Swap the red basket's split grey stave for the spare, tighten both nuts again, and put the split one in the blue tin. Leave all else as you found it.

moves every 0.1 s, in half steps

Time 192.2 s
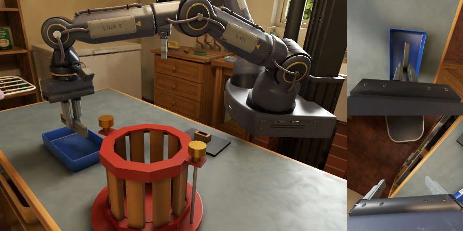C524 R492543498500600500499500400110e550459545 L437573393500600500431500427011e512503415

L502498501
L502498501500500500500
hold
hold
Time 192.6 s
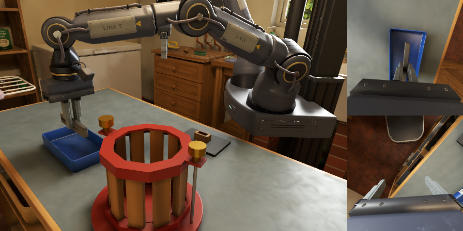C524 R492543498500600500499500400110e550459545 L437573393500600500431500427011e512503415

L502524499
L500548500500498500500
L500556500
L501544502
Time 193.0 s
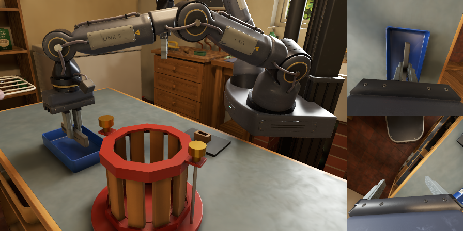C524 R492543498500600500499500400110e550459545 L437581393500600500432500427011e511506415

L502538501
L502530501
L502518501
L502506501500498500500
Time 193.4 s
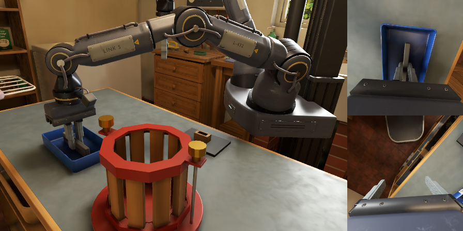C524 R492543498500600500499500400110e550459545 L437588393500600500432500427011e510509415

hold
hold
L502498501500500500517
hold
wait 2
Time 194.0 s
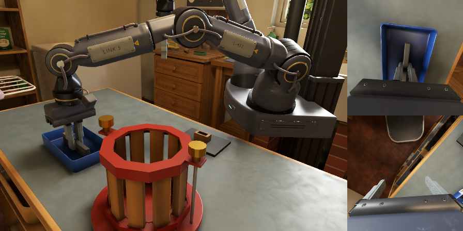C524 R492543498500600500499500400110e550459545 L437588393500600500432500426015e510509414

hold
hold
L502492501
L502472501
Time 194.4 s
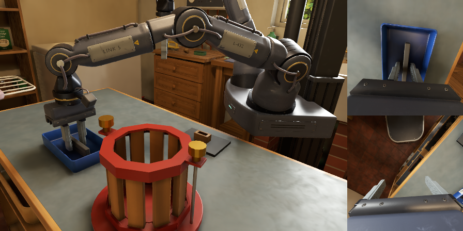C524 R492543498500600500499500400110e550459545 L437587393500600500432500426028e510509414

L504448501
L511426501
L521412502
L544402501e540414509
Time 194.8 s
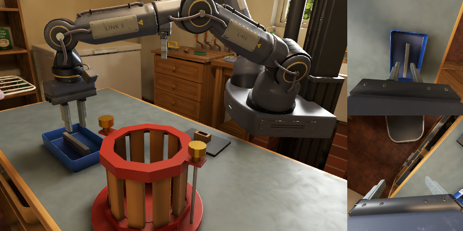C524 R492543498500600500499500400110e550459545 L440571393500600500432500426028e513501415

L569402500e557394510
L584400499
L590400500
L585406499
